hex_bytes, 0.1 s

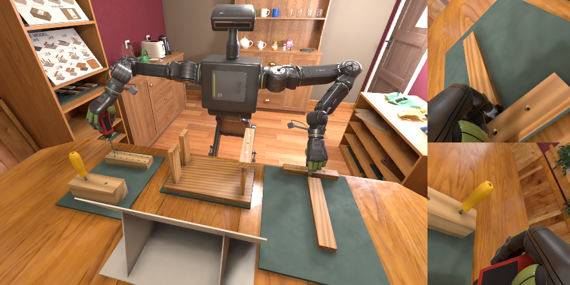R -445 413 743, -15 99 6, -62 -5 -79, 35, tips 3 20 123, 22 68 125, 5 72 125, -13 76 121, -28 83 110. L 408 595 676, 7 100 -1, 22 0 97, 17, tips 16 -28 124, 15 -76 125, 6 -43 74, -10 -40 66, -21 -39 59. Base. Camera 1397, 0 56 83, 100 0 0

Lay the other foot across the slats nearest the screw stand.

800800800800800800C8E800800800800800800800800800800800800800800800800800800800800800FD68067D87F68058267F68008008008008008008008007F3800800800
